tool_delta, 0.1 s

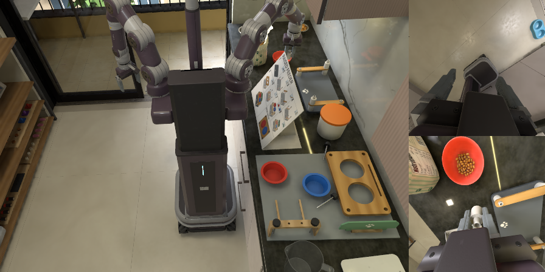R 435 1115 1515, -1 100 0, 100 1 -9, 27. L -443 1140 1328, 0 100 0, 75 0 67, 94. Base. Camera 1260, -3 77 64, 100 4 0

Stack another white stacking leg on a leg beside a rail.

R492552504499500504475 L500500500 B500500500
